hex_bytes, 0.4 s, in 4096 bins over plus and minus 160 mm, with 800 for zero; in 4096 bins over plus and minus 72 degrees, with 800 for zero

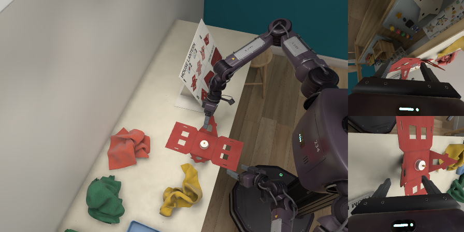R 98 1074 591, -20 84 -51, -31 -55 -78, 86. L 216 1104 352, -54 61 57, -84 -40 -37, 80. Base. Camera 1130, -6 86 51, 100 7 0

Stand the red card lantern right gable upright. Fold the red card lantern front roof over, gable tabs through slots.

7FE7FC8017FD8077FF95A82D7F4842800800800459800800800
